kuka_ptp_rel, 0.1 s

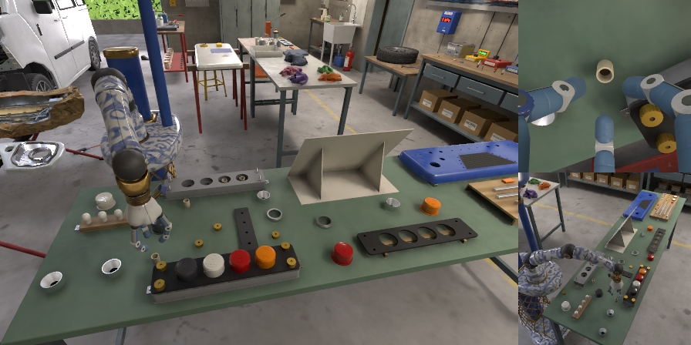R joints -12 57 3 57 -3 66 -15, 655 144 96, 0 -1 -100, 86 50 0, 37, tips 0 -27 147, 23 13 147, -23 13 147. Torso joints 585. Base. Camera 1244 325 700, -81 18 -57, 20 98 1

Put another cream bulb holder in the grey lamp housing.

; hold
